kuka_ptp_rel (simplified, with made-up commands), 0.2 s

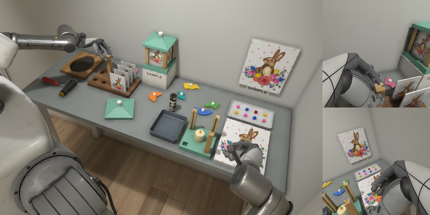R joints 6 39 19 111 -117 70 -139, 572 -326 210, 25 70 -67, 94 -34 0, 30, tips 15 27 134, 25 74 135, 6 74 135, -11 74 131. L joints 22 78 -37 99 70 -25 61, 666 481 135, 22 -57 -79, -93 -36 0, 15, tips 16 -35 134, 26 -67 135, 7 -66 136, -11 -43 67. Torso joints 798. Base. Camera 38 -484 892, 52 48 -71, 69 -72 3

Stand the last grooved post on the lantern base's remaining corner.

L: PTP_REL {A1 1.50, A2 2.54, A3 0.81, A4 1.65, A5 3.06, A6 -2.32, A7 0.00}
L: GRIP(0.3)
L: SET_thumb({thumb_x 0.0, thumb_y -0.2, thumb_z 1.0})
L: SET_ring({ring_x 0.0, ring_y 0.0, ring_z -1.0})
